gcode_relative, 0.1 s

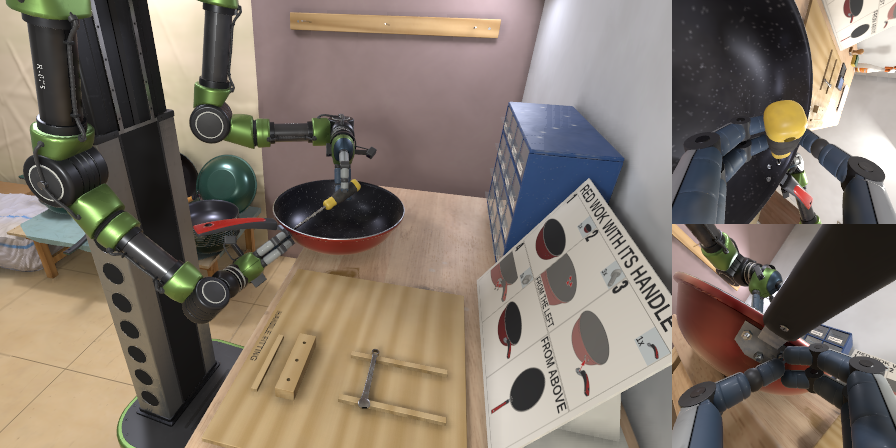R 309 5 941, 54 73 41, 48 -67 57, 0, tips 0 -8 129, 12 8 131, -12 4 129. L 392 134 1011, 30 -74 -61, 22 -56 79, 25, tips 0 21 144, 12 -21 145, -12 -21 146. Base. Camera 678 -742 1439, -29 82 -49, 94 34 2

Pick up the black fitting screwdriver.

T1 G91 G1 X0.0 Y0.0 Z0.0 A0.0 B0.0 C0.0 S0.5
T2 G91 G1 X0.0 Y0.0 Z0.0 A0.0 B0.0 C0.0 S10.1
